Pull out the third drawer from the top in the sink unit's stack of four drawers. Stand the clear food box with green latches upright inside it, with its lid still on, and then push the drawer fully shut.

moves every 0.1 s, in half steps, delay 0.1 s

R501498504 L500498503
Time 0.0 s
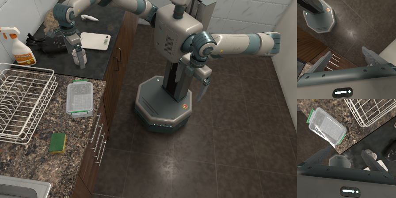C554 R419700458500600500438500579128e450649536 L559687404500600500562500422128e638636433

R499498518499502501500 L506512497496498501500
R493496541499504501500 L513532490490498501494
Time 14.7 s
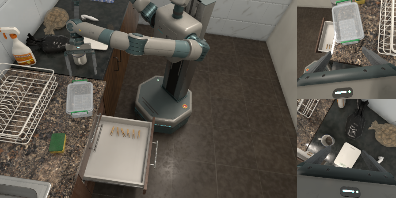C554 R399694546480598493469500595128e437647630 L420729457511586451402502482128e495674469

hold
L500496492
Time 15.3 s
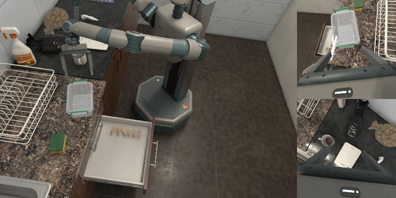C554 R399694546480598493469500595128e437647630 L418728454511584447402501481128e494675472

L507556459
L508560455
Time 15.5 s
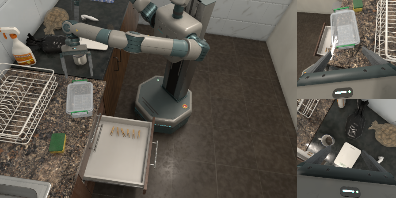C554 R399694546480598493469500595128e437647630 L418730453511584447402501481128e494676471

L510560459
L510558462
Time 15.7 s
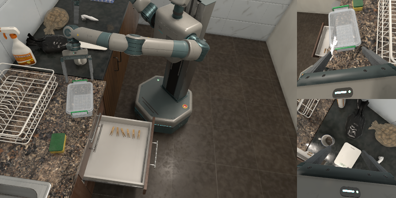C554 R399694546480598493469500595128e437647630 L418736448510584447402500482128e495678465

L510554465494500500500
L510550462490500499500
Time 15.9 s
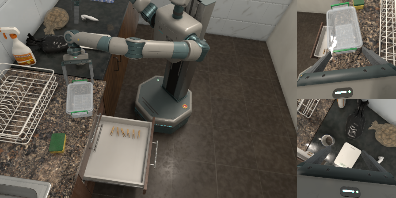C554 R399694546480598493469500595128e437647630 L419741445510584446402500482128e496681462

L511542460479500496500
L513534456470500496500
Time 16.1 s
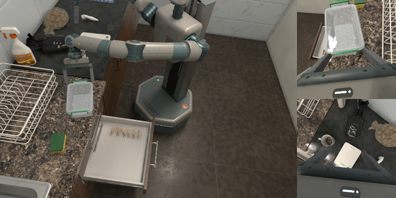C554 R399694546480598493469500595128e437647630 L419745442510582444402500482128e496683461

L511522458462500493500
L510512459458500492500e480528540
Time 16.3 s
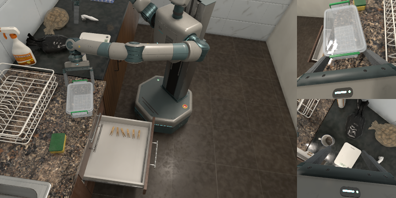C554 R399694546480598493469500595128e437647630 L420748439511577437402500482128e495685462

L510502459455500492500e480528542
L511496460456500493500
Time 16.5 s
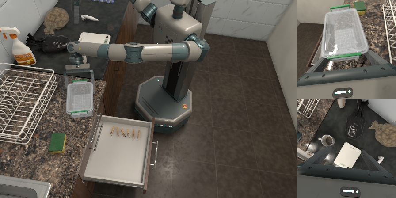C554 R399694546480598493469500595128e437647630 L420749435513569429402500482128e493687465

L510494465462500493500
L510494470470500496500
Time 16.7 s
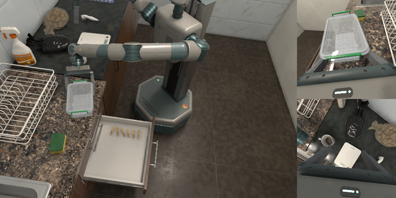C554 R399694546480598493469500595128e437647630 L421749432515559421402500482128e492689467

L507496482480500497500
hold
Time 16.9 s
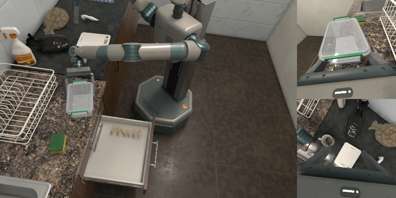C554 R399694546480598493469500595128e437647630 L421749430515554417402500482128e492690468

hold
hold
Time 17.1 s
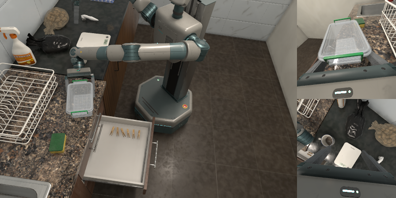C554 R399694546480598493469500595128e437647630 L422749429516550415402500482128e491691469

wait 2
L504498499
hold
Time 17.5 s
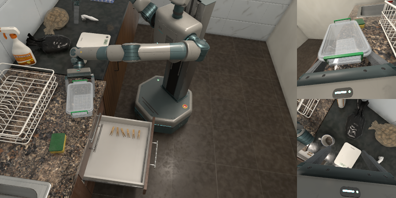C554 R399694546480598493469500595128e437647630 L422749429516550415402500482128e491691469

L507498499
hold
hold
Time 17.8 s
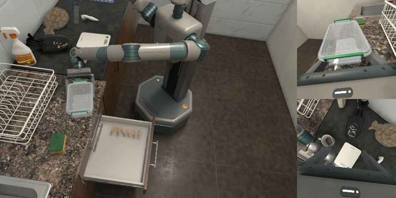C554 R399694546480598493469500595128e437647630 L422749429515550415402500482128e491690468

hold
hold
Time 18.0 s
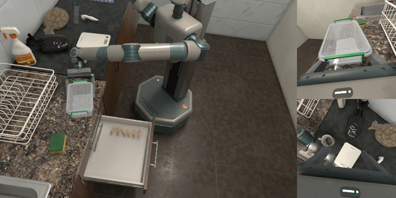C554 R399694546480598493469500595128e437647630 L422749429515550415402500482128e492690468

L500496500501500499460
L500494500501500499460
L500478500501500499460
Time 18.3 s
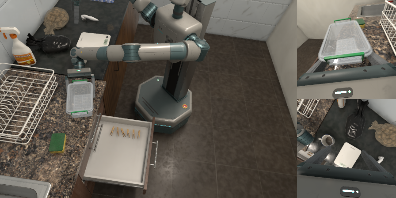C554 R399694546480598493469500595128e437647630 L422749429516550415402500482123e491690468

L501458501500500500490
L503440500501500501490
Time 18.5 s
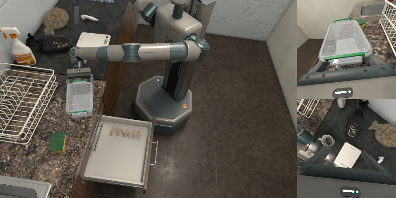C554 R399694546480598493469500595128e437647630 L422748429516550415402501482117e491690469

L504432501500500500490
L506434500
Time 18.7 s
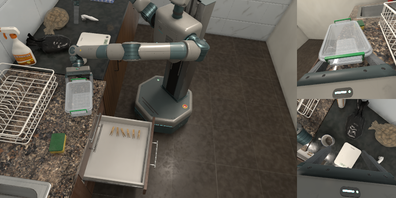C554 R399694546480598493469500595128e437647630 L421743429516551415402500482117e492686468

L504440499
L504458499
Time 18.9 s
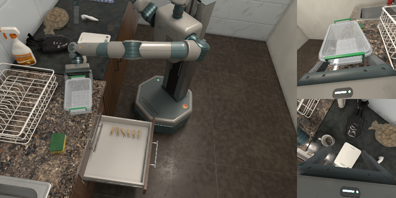C554 R399694546480598493469500595128e437647630 L422738429516550415402501482117e493684468

L503474500499500501500
hold
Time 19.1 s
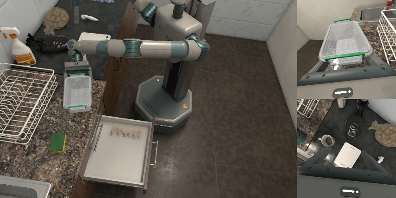C554 R399694546480598493469500595128e437647630 L422734429516550415402501482117e493682469

hold
hold
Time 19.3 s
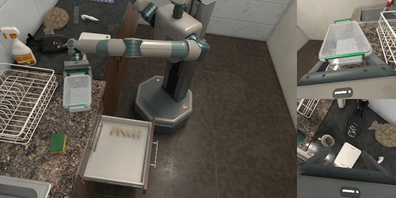C554 R399694546480598493469500595128e437647630 L422734429516550415402500482117e493682469

hold
L518498484500502500500e510488482
L535498467500506500500e525468452
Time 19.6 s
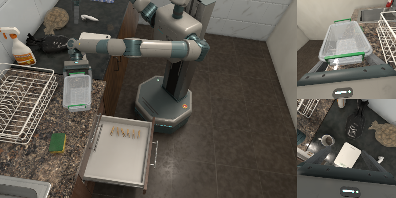C554 R399694546480598493469500595128e437647630 L422734429516550415402500482117e493682468

L558498445500510500500e548448418
L576498432500512500500
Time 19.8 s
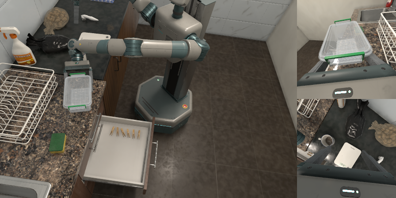C554 R399694546480598493469500595128e437646630 L424734426514550414401500484117e497677462

L595498425500510500500
L605500424500508500500
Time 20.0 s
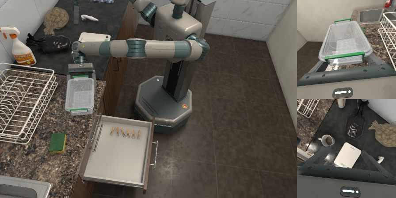C554 R399694546480598493469500595128e437647630 L430734421510550414401500488117e503672453

L612506425500506500500
L614516428501504499500e582470404
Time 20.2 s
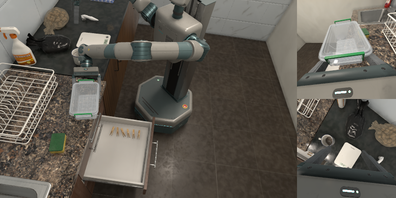C554 R399694546480598493469500595128e437647630 L438734414508550413400500490117e510668444

L614528431501504499500e579478412
L613542435500504500500e575490419
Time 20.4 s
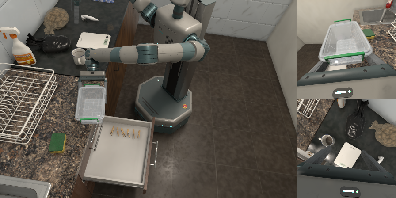C554 R399694546480598493469500595128e437647630 L447735408507550413400500492117e517666436

L606556439500504500500e569506425
L599570443500504500500e561520431
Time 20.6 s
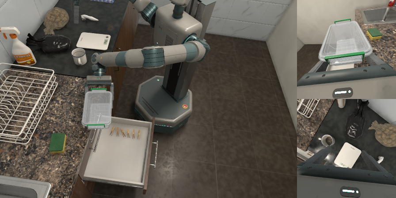C554 R399694546480598493469500595128e437647630 L456739403505550413400500494117e523665430

L590584449501506499500e551534438
L583596453500506500500e544542442
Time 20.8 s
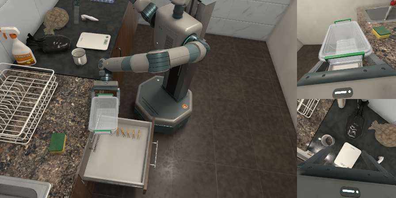C554 R399694546480598493469500595128e437647630 L464745399504550413400500495117e528667424

L575604459500508500500
L568610463500506500500e534576443
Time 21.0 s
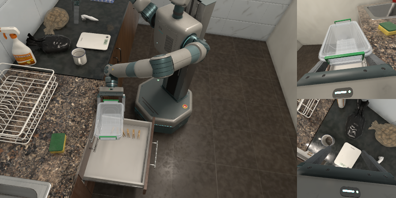C554 R399694546480598493469500595128e437647630 L469751396503550413400500497117e529669422

L562614466501506499500e532596442
L558618467500506500500e531604446
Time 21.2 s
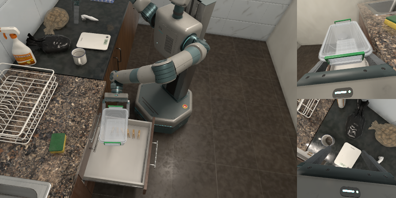C554 R399694546480598493469500595128e437647630 L475762392501550413400500499117e534677415

L554620472500506500500e534616449
L551622474500506500500e537614455
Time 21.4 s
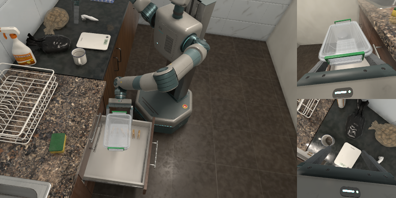C554 R399694546480598493469500595128e437647630 L480771389499550413400500501117e536686411

L547624479500506500500e542628458
L544626479500506500500e538624467
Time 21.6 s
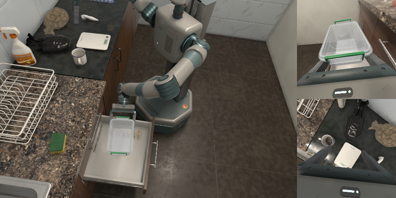C554 R399694546480598493469500595128e437647630 L482779388498550414400500502117e538691409

L542626480e540628475
L540626483499504501500e537622483
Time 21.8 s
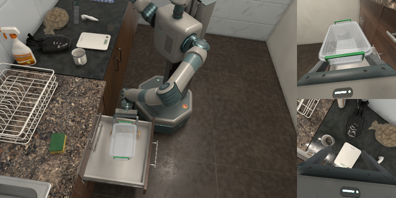C554 R399694546480598493469500595128e437647630 L487792385497550414400500504117e543706405

L537628486499504501500e538626490
L534630489e533618499
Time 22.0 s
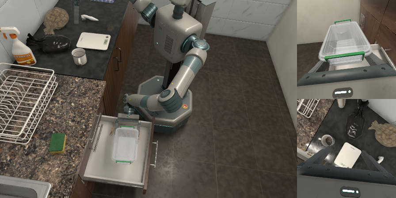C554 R399694546480598493469500595128e437647630 L490802384496550414400500505117e546716404

L530630490500504500500e530620507
L527626493e531614511
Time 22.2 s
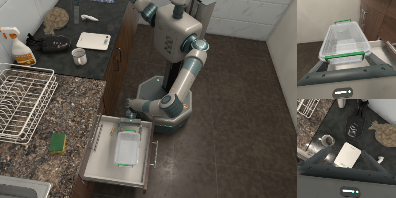C554 R399694546480598493469500595128e437647630 L492813383495550414400500506117e548725404

L523616494e520600517
L517602497e517590520
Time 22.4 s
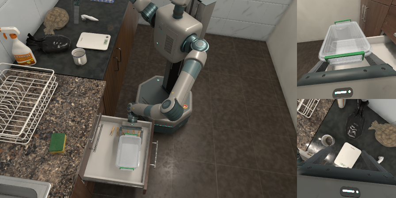C554 R399694546480598493469500595128e437647630 L494823382495550414400500506117e550734405

L508586500e514580523
L504574501e509568523
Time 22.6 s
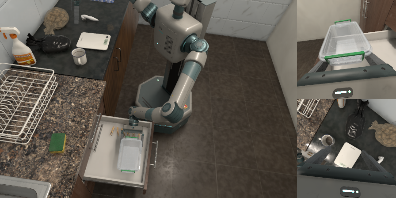C554 R399694546480598493469500595128e437647630 L495831382495550414400500507117e551741407

L503564500
L500556500
